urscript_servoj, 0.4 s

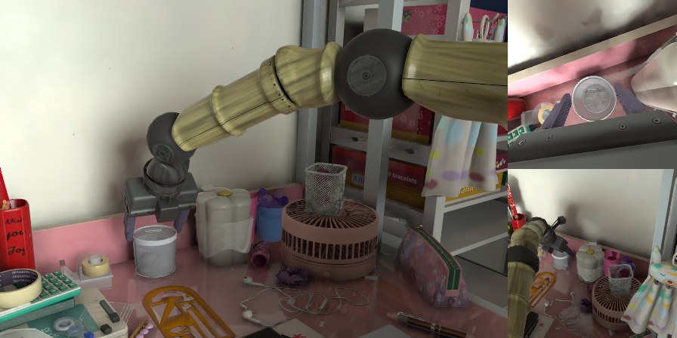R joints -68 80 1 36 -29 38 51, 419 706 82, 45 32 -84, 58 -81 0, 79. Torso joints 715. Camera -336 426 394, 96 13 -24, 14 -99 2
servoj([-1.1807, 1.4029, 0.0123, 0.6247, -0.5119, 0.6708, 0.8927])
rq_move(73)
set_torso([0.715])

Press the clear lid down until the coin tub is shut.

servoj([-1.1807, 1.4088, 0.0121, 0.6187, -0.5117, 0.6707, 0.8924])
rq_move(86)
